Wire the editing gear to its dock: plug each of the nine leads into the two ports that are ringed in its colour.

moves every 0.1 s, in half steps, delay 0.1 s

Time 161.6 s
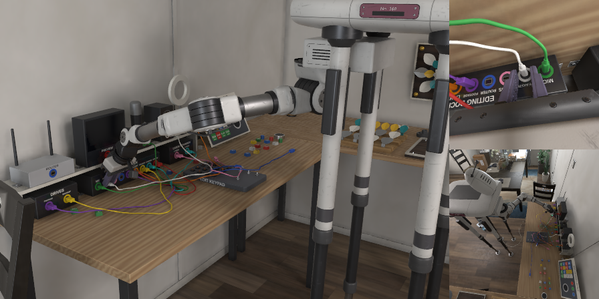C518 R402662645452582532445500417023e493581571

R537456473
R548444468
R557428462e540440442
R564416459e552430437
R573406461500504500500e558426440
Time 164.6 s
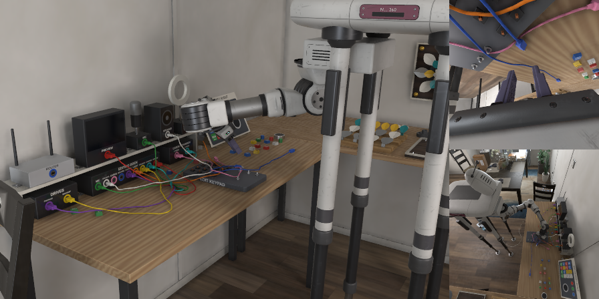C518 R518651705553582522462500592030e485591602

hold
R500500500
hold
R498506501497496502500
R498512501492492506500e496482512
R497520502484486508500e494472523
R497524502478482510500
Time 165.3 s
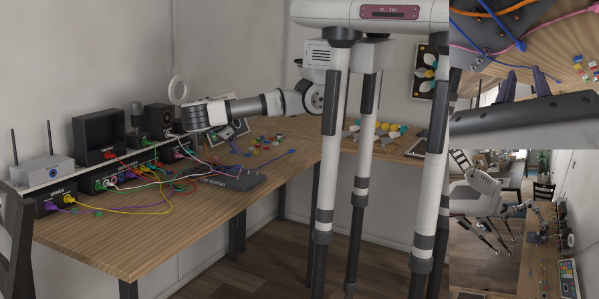C518 R517653705549585520457504590030e484588605

R497528502473480511500
R497530502472480512500
R497530502472482509500
R497530502474484508500
R503532501479488504500e501490540
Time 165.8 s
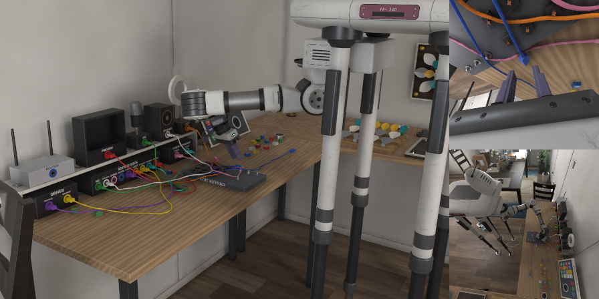C518 R517660706540591507443519580030e483583616

R509536499485492503500
R512534499492496503500
R512530499
R507518500
hold
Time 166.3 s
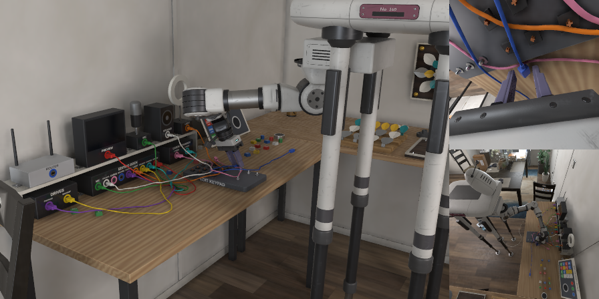C518 R519668706538593501438525575030e484585621

hold
R500500500500500500470
hold
hold
hold
hold
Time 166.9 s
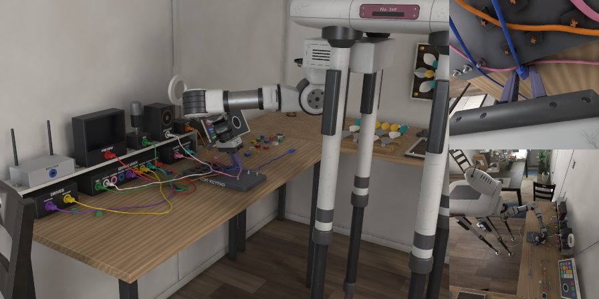C518 R519669706538593501438525575019e484585621

hold
hold
hold
hold
hold
